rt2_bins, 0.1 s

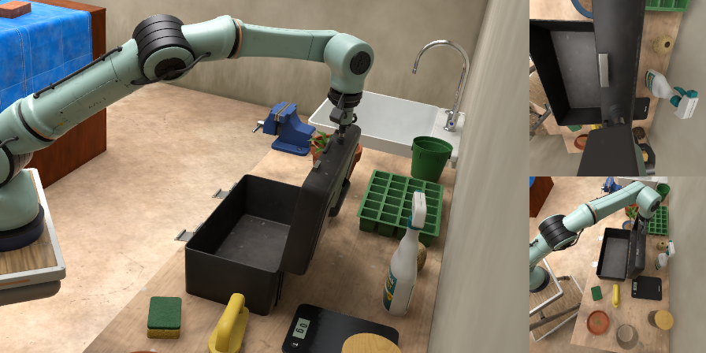R 955 -264 330, 11 3 -99, 87 -48 8, 0. Camera 224 -1279 841, 43 79 -45, 90 -42 11

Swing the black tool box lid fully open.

0 132 124 126 133 132 129 255
